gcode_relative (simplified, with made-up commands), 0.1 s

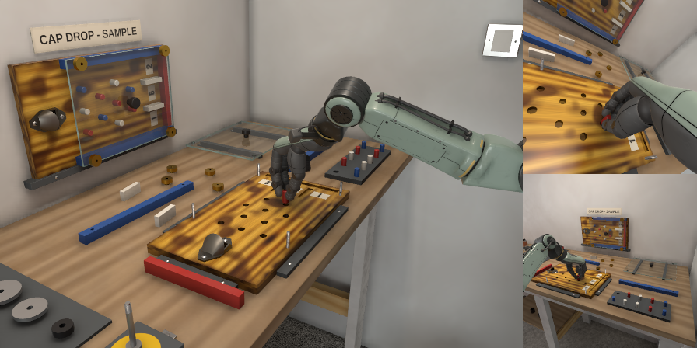R 423 350 53, 4 7 -100, 98 18 6, 2, tips 19 46 148, 31 70 150, 8 65 149, -14 51 67. Base. Camera -375 684 455, 87 -30 -39, -32 -95 0

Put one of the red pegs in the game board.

G91 G1 X0.0 Y-0.3 Z-0.8 A0.3 B-0.7 C-0.1 S0.0
